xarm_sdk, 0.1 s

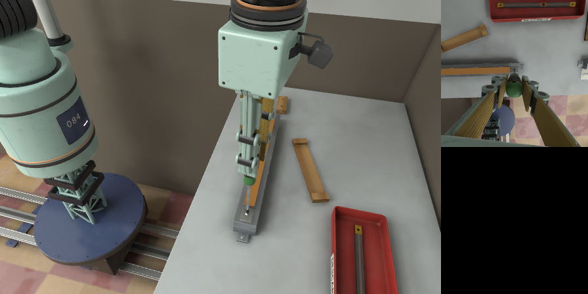R 767 -258 221, 0 0 -100, -16 -99 0, 32. Camera 815 -641 600, -20 70 -68, 96 27 -1
arm.set_servo_cartesian([767.4, -257.8, 221.2, 179.9, 0.0, -9.5])
arm.set_gripper_position(155)

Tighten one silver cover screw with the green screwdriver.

arm.set_servo_cartesian([767.4, -257.7, 222.2, 179.9, 0.0, -4.2])
arm.set_gripper_position(0)
